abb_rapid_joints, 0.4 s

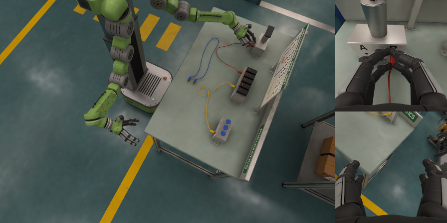R joints 83 18 9 86 118 -142 41, 343 -589 131, 81 24 -53, 50 -75 43, 126, tips 18 -74 147, 18 74 147, -18 74 147, -18 -74 147. L joints 19 0 47 47 37 -47 72, 727 346 70, 85 0 -53, 0 -100 0, 0, tips 18 2 146, 18 -6 149, -18 -4 146, -18 14 147. Torso joints 746. Base. Camera 648 -762 1361, -15 28 -95, 89 46 -1
T_ROB_R: MoveAbsJ [82.9,18.2,8.8,86.3,117.8,-141.7,40.6], vmax, fine, tool0;
T_ROB_R: g_MoveTo 126.1;
T_ROB_R: Set_thumb [18.4,-73.8,146.7];
T_ROB_R: Set_index [18.4,73.7,146.7];
T_ROB_R: Set_middle [-18.4,73.7,146.7];
T_ROB_R: Set_ring [-18.4,-73.7,146.7];
T_ROB_L: MoveAbsJ [19.0,0.4,46.8,47.2,37.5,-46.9,72.5], vmax, fine, tool0;
T_ROB_L: g_MoveTo 0.0;
T_ROB_L: Set_thumb [18.4,2.2,146.2];
T_ROB_L: Set_index [18.4,-6.3,148.6];
T_ROB_L: Set_middle [-18.4,-3.9,146.2];
T_ROB_L: Set_ring [-18.4,13.9,146.6];
Set_torso [745.8];
Set_base [0.0,0.0,0.0];

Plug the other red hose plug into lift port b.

T_ROB_R: MoveAbsJ [82.8,18.2,8.8,86.3,117.7,-141.6,40.6], vmax, fine, tool0;
T_ROB_L: MoveAbsJ [19.1,0.1,47.0,47.4,37.4,-47.1,72.7], vmax, fine, tool0;
T_ROB_L: g_MoveTo 19.6;
T_ROB_L: Set_thumb [18.4,18.0,147.0];
T_ROB_L: Set_index [18.4,-17.7,146.5];
T_ROB_L: Set_middle [-18.4,-22.2,146.6];
T_ROB_L: Set_ring [-18.4,18.8,146.5];
Set_base [0.2,0.0,0.0];
